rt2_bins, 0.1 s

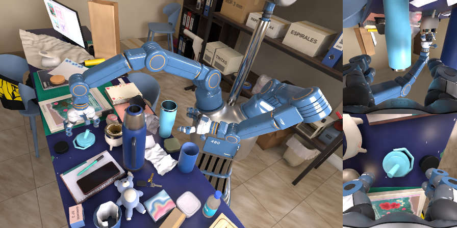R 408 -660 102, 6 -6 -100, 70 -71 9, 93, tips 0 -59 116, 15 57 117, -15 57 117. L 252 -219 148, -16 -98 -11, 99 -16 0, 103, tips 0 63 116, 15 -62 117, -15 -62 117. Camera 973 -212 800, -75 -9 -66, -22 97 13

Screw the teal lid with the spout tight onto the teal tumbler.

0 127 128 127 128 128 128 48 128 128 128 128 128 128 128 128 128 128 126 128 128 128 128 27 128 128 128 128 128 128 128 128 128
